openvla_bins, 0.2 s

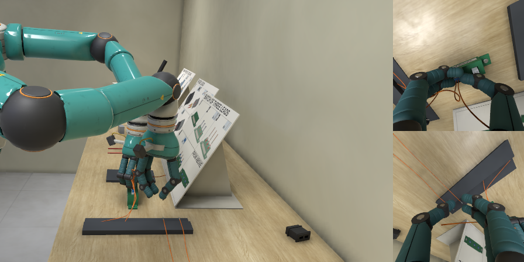R -88 135 877, -8 95 30, -88 -21 43, 11, tips 0 -14 146, 12 14 146, -12 13 147. L -182 151 1072, -15 97 19, 26 -14 95, 0, tips 0 11 129, 12 -1 128, -12 -12 131. Base. Camera 435, 9 -97 -22

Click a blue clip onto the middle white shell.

135 138 154 120 141 133 22 128 128 128 128 128 128 128 128 128 128 128 128 128 128 128 0 128 128 128 128 128 128 128 128 128 128 128 128
